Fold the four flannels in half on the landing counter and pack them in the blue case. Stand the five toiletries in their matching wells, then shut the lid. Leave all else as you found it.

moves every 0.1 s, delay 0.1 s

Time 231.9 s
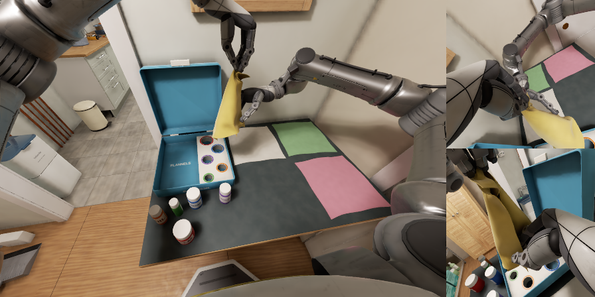C547 R512574355452551428417500555001t517540635i525559636m507554637r489552632e620548317 L507535358505600502405505470000t519450632i525442635m506442635r489446631e408519312 E488546

Rt501506499 Lt501487494
Rt502515496i498493498m499493497 Lt501487494
Rt503523492i497490496m499491495 Lt501487494
Rt503528489i497487494m499489494 Lt501487494
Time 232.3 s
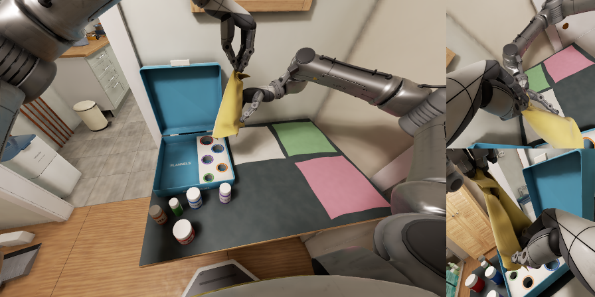C547 R512574355452551428417500555000t517540636i525555636m507555638r489551631e620548317 L507535358505600502405505470000t519450632i525442635m506442635r489446631e408519312 E488546

Rt503528489 Lt501487494
R499499498t503527489 Lt501487494
R499499497t503527489 Lt501487494
R500499497t503527490 Lt501487494
